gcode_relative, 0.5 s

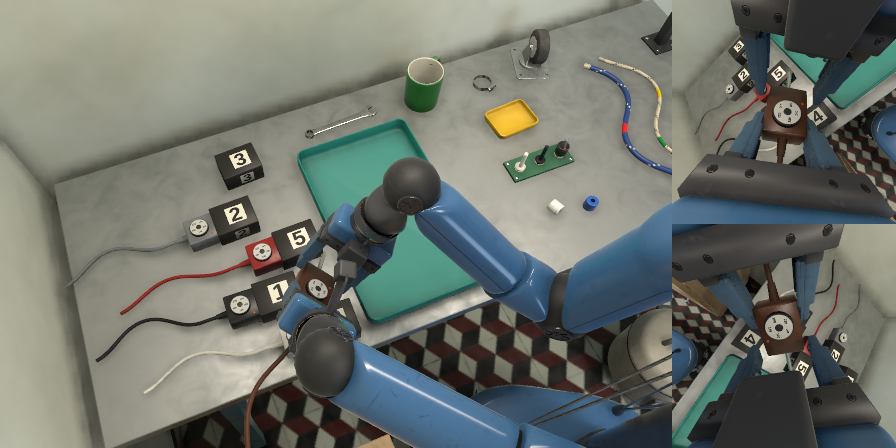R 439 -448 206, 53 -4 -85, 63 -64 43, 67. L 480 -409 206, -10 -62 -78, -63 64 -43, 55. Camera 555 -101 1033, -17 -44 -88, -93 37 0

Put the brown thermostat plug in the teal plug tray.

T1 G91 G1 X10.7 Y-1.1 Z-17.3
T2 G91 G1 X0.0 Y0.0 Z0.0 A0.0 B0.0 C0.0 S44.6
